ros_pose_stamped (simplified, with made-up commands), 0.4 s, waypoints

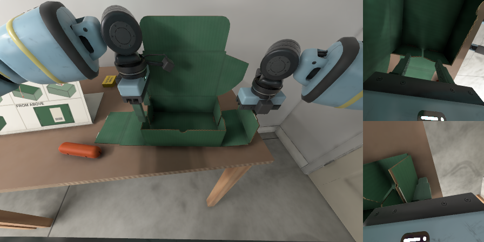R 522 -221 31, 0 -1 -100, 0 -100 1, 0. L 513 118 89, -1 -1 -100, -100 1 1, 63. Base. Camera 214 0 374, 66 1 -75, 1 -100 0
right_pose: {position: {x: 0.5223, y: -0.2207, z: 0.0307}, orientation: {x: 1.000, y: 0.001, z: 0.002, w: 0.003}}
right_gripper: {position: 0.0000}
left_pose: {position: {x: 0.5130, y: 0.1177, z: 0.0887}, orientation: {x: 0.704, y: -0.710, z: 0.001, w: 0.005}}
left_gripper: {position: 0.0633}
base: {forward: 0.0000, left: 0.0000, turn_left: 0.000}

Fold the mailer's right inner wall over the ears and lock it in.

right_pose: {position: {x: 0.5239, y: -0.1954, z: 0.0761}, orientation: {x: 1.000, y: -0.002, z: 0.010, w: -0.002}}
right_gripper: {position: 0.0003}
left_pose: {position: {x: 0.5153, y: 0.1183, z: 0.0784}, orientation: {x: 0.705, y: -0.709, z: 0.002, w: 0.003}}
left_gripper: {position: 0.0624}
base: {forward: -0.0001, left: -0.0001, turn_left: 0.000}
